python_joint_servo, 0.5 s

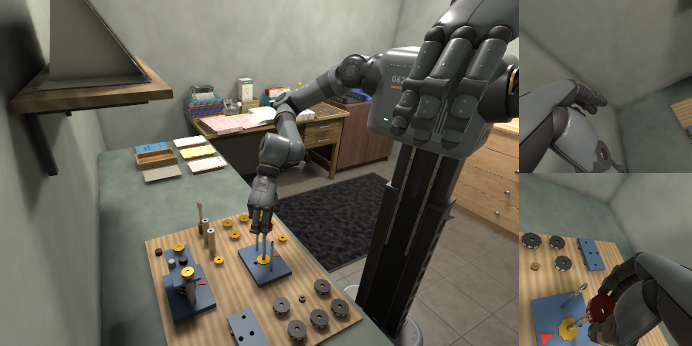R joints 10 61 -39 125 33 -52 30, 493 -181 164, 1 1 -100, 88 48 1, 38, tips 17 19 123, 26 73 125, 6 74 124, -14 43 56. L joints 154 73 -131 112 107 -57 56, 579 180 587, 0 0 -100, -100 -1 0, 96, tips 17 13 122, 29 -106 123, 6 -107 125, -18 -107 121. Torso joints 828. Base. Camera 918 281 674, -57 -66 -48, -76 65 1
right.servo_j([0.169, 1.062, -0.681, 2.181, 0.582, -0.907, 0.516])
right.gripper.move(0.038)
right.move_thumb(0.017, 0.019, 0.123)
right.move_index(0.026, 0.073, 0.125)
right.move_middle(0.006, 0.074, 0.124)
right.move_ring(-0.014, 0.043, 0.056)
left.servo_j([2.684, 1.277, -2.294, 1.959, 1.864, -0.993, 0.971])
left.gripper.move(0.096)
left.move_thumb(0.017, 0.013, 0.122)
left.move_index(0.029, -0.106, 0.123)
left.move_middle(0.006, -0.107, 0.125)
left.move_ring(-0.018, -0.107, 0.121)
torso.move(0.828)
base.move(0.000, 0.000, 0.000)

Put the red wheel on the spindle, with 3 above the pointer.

right.servo_j([0.160, 1.031, -0.706, 2.135, 0.551, -0.873, 0.501])
right.gripper.move(0.023)
right.move_thumb(0.018, 0.032, 0.121)
right.move_index(0.026, 0.066, 0.124)
right.move_middle(0.006, 0.067, 0.123)
right.move_ring(-0.013, 0.043, 0.056)
